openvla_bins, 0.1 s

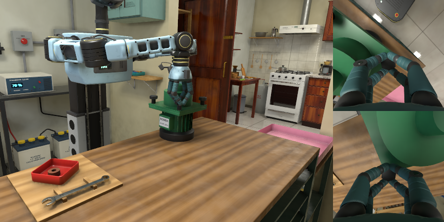R 50 -39 907, -2 97 25, 88 -10 46, 0, tips 20 -4 130, 19 8 131, -19 7 131, -19 -7 131. L 51 -92 1113, -2 97 25, 11 -25 96, 0, tips 20 4 129, 19 -9 130, -19 -6 130, -19 7 130. Base. Camera 1253, 3 -97 -25

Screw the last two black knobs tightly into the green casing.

128 125 127 128 128 128 0 128 128 128 128 128 128 128 128 128 128 128 128 128 124 127 128 128 128 0 128 128 128 128 127 129 128 128 128 128 128 128 128 128 128
